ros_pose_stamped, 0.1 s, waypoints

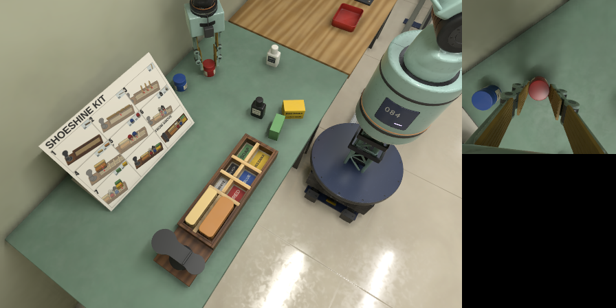R 340 -704 883, -1 0 -100, -76 65 0, 48. Camera 1062 -119 1814, -40 -27 -88, -55 83 0
pose: {position: {x: 0.3397, y: -0.7041, z: 0.8833}, orientation: {x: 0.421, y: -0.907, z: 0.000, w: 0.003}}
gripper: {position: 0.0482}

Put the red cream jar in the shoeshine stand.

pose: {position: {x: 0.3398, y: -0.7045, z: 0.8838}, orientation: {x: 0.425, y: -0.905, z: -0.001, w: 0.001}}
gripper: {position: 0.0342}
